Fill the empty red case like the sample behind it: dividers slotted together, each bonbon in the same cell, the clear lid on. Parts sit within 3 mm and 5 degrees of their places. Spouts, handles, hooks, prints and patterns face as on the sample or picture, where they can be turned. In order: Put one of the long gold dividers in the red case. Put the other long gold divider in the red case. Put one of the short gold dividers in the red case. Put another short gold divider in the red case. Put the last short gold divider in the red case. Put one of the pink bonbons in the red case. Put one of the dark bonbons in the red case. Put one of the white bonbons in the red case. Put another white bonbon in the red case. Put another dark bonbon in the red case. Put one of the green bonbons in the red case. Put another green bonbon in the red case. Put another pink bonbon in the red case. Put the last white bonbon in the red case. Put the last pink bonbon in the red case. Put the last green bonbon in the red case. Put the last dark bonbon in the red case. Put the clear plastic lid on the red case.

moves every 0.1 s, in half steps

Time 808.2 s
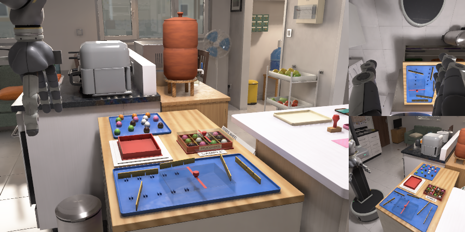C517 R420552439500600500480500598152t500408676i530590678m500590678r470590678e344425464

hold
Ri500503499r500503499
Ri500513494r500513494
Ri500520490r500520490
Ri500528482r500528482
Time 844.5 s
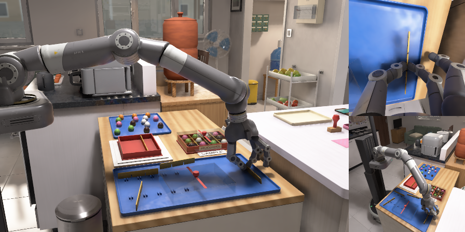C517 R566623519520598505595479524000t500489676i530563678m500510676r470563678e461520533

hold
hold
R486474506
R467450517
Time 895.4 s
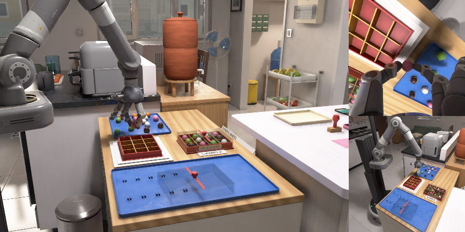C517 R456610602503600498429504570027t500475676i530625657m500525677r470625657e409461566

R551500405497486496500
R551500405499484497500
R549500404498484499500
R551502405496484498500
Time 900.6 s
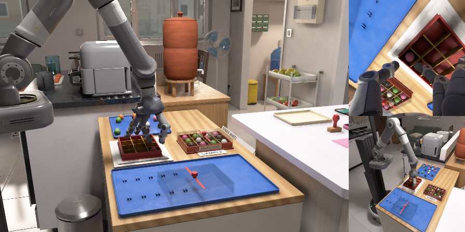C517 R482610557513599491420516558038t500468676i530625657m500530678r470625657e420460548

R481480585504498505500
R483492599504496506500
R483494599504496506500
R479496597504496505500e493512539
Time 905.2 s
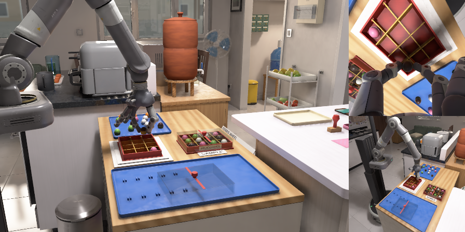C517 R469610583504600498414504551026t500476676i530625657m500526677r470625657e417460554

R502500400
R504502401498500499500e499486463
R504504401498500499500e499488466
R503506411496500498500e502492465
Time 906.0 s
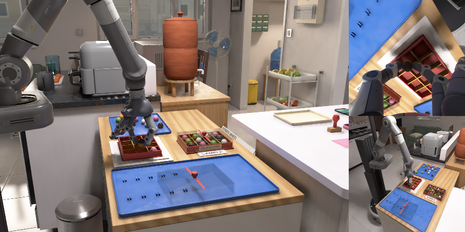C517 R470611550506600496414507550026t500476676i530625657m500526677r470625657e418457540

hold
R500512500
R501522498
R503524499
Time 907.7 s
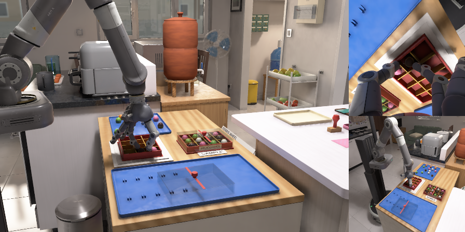C517 R470616551507600496414508550033t500469675i530625657m500525677r470625657e421459541

Rm500501500
Rt500498500
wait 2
R500496500499512497500t500503500m500504501
R500490500496524495500
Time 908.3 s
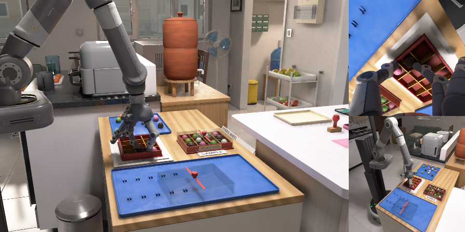C517 R470616551507600496416508554037t500466676i530625657m500526677r470625657e421459542

R501490498494526495500
R502494496495526493500
R502502496496526494500
R501506498496524495500
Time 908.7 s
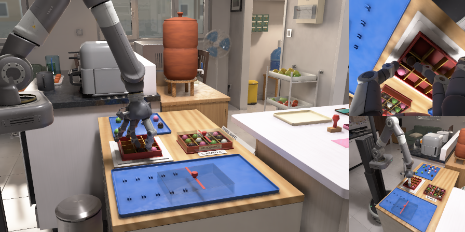C517 R470614550510599491427513567038t500468676i530625657m500529678r470625657e417459549

R501506498496514498500
R500502500
hold
hold
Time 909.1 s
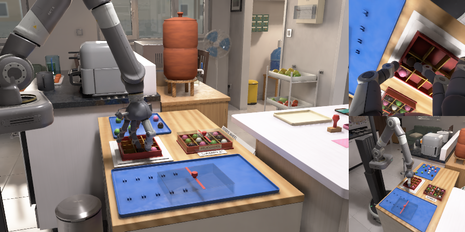C517 R470615550511599489434515573038t500468676i530625657m500529678r470625657e417460552

R503500499
R505500496
R503500495
hold
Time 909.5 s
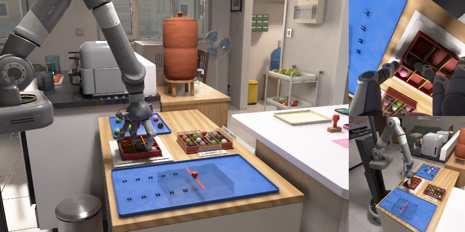C517 R471615549511599489433515573038t500468676i530625657m500529678r470625657e418460551

hold
R500480518
R499462542
R497466572502496501500
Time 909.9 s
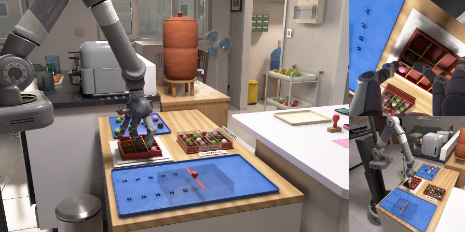C517 R471613552511599489433515573038t500468676i530625657m500529678r470625657e414458552

R496484597503492504500
R499496607503490504500
R498498609503490504500e497514541
R496498608504490505500e498516539
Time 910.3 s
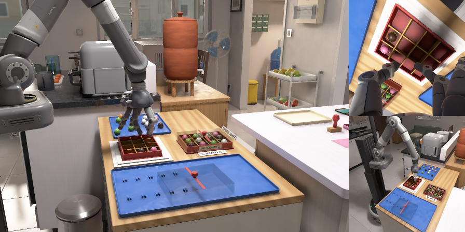C517 R470609576509599491428513569038t500468676i530625657m500529678r470625657e412459559

R495498610504488505500
R496500608504488505500
R496500608505490503500
R496502608505490503500
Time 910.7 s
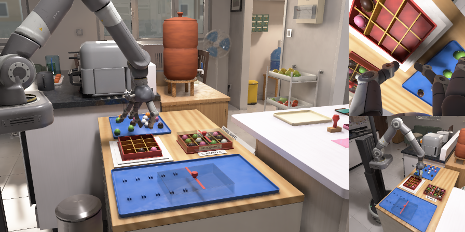C517 R469609597507600494423509563038t500468676i530625657m500529678r470625657e412464568

R496502608504490505500
R496504608504488505500
R496506608504488505500
R497508606504490505500e508544547
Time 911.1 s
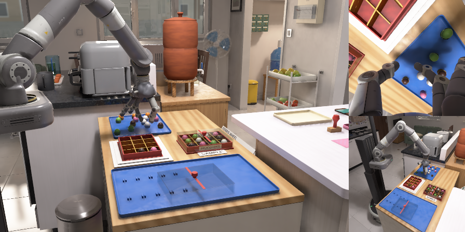C517 R468610624503600497417504556038t500468676i530625657m500529678r470625657e415472576

R498514605504490505500
R498526591504492502500
R498532569504494502500
R499522538
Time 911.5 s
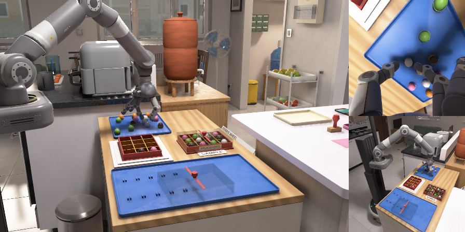C517 R467615644500600499414501551038t500468676i530625657m500529678r470625657e417483586

hold
hold
hold
hold
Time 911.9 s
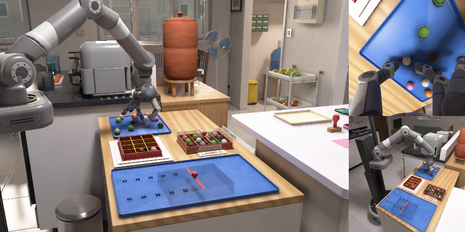C517 R467616645500600500414500551038t500468676i530625657m500529678r470625657e418484587

R500500500
R500510500
R500530500
R500540500
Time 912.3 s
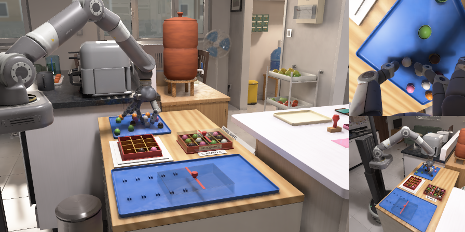C517 R467619645500600500414500551038t500468676i530625657m500529678r470625657e418486588

R500534500
R500520500
R499510497
hold
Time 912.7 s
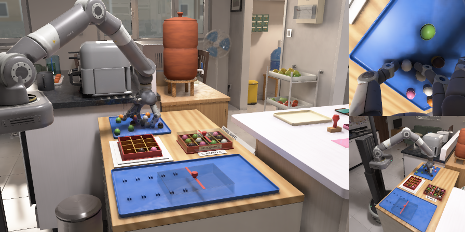C517 R467624645500600500414500551038t500468676i530625657m500529678r470625657e420489589

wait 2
Rt500504501m500498501
Rt500505500m500494499
Rt500506500
Rt500506499m500494498
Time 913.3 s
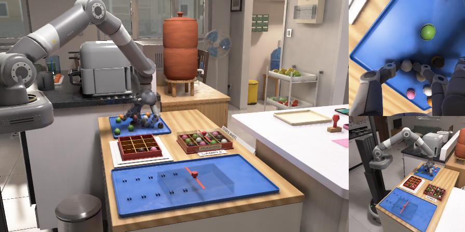C517 R467624645500600500414500551030t500472676i530625657m500525678r470625657e420489589

Rt500506499m500494498
hold
hold
Rt500504500
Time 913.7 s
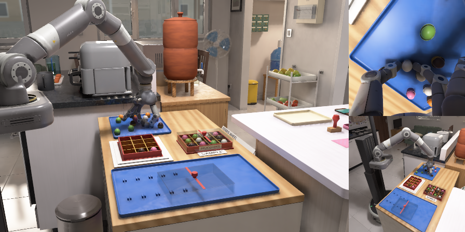C517 R467624645500600500414500551027t500474676i530625657m500525677r470625657e420489589

hold
hold
hold
R500474491
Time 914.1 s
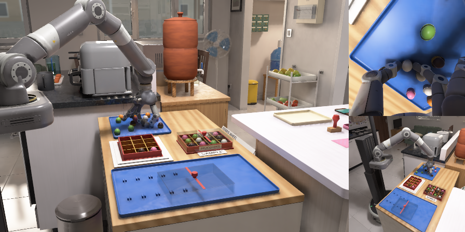C517 R467624645500600500414500551027t500474677i530625657m500525677r470625657e420489589

R498450479
R495446448499500497500
R492458419
R492470406498500499500
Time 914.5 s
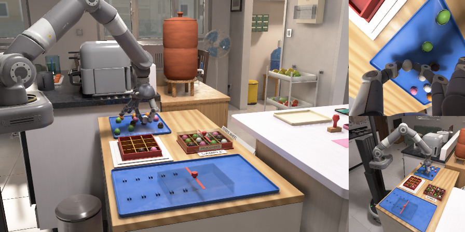C517 R466614635502600500414502551027t500474677i530625657m500525677r470625657e417477581

R490478401
R490486401498500499500e487454455
R490492401e485460459
R490494401496500498500e488466458
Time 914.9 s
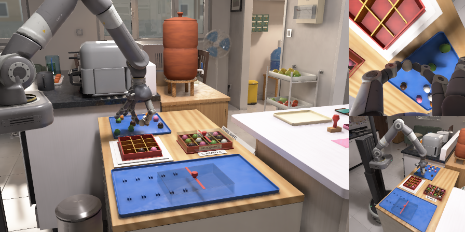C517 R464610610503600499414503551027t500474677i530625657m500525677r470625657e414466570

R491496399e491468455
R490498401
R490500401498500499500
R490500401496500498500
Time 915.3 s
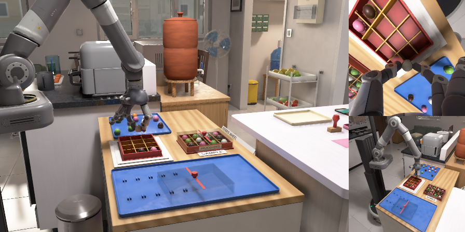C517 R462610591504600499414504551027t500474677i530625657m500525677r470625657e413460560

R489500398
R491500399498500499500
R490502401
R490502401498500499500
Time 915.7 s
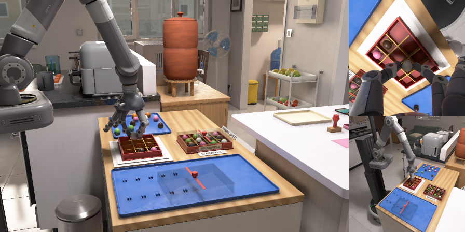C517 R460610566505600498414506550027t500474677i530625657m500525677r470625657e412455549

R489502402497502496500
R491506412
R493506427498500499500
R497504458
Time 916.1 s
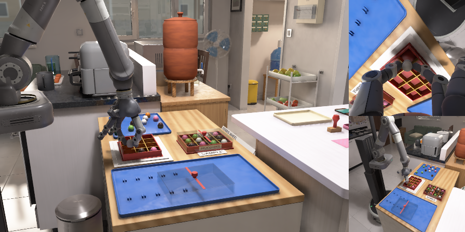C517 R458611548507600497414507551027t500474677i530625657m500525677r470625657e412453540

R498502486
hold
hold
R502518501
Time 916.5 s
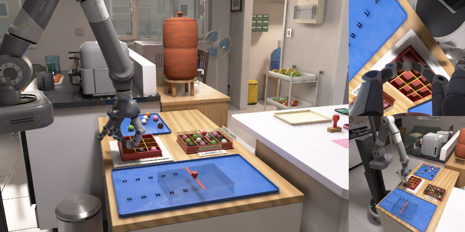C517 R458611547507600496414508551027t500474677i530625657m500525677r470625657e412453539

R500534500
R500526500
R499508502
R499500502
